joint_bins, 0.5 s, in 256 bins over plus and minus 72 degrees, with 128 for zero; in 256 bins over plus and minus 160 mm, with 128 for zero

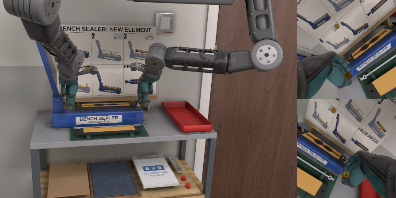R joints -22 12 -63 111 -48 -75 68, 187 44 110, -1 0 -100, 100 0 -1, 19, tips 14 30 124, 24 62 124, 6 66 126, -10 43 56. L joints -65 27 3 129 -12 -31 35, 187 323 108, 0 9 -100, -100 0 0, 20, tips 15 -30 124, 24 -64 126, 6 -65 125, -10 -42 56. Torso joints 566. Base. Camera -1015 331 504, 93 -23 -29, -23 -97 4

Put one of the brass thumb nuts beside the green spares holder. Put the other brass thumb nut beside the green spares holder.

125 138 130 117 124 143 145 12 128 128 128 128 128 128 128 128 128 128 128 128 132 126 131 103 130 150 126 13 129 128 128 128 128 128 128 128 128 128 128 128 128 128 128 128
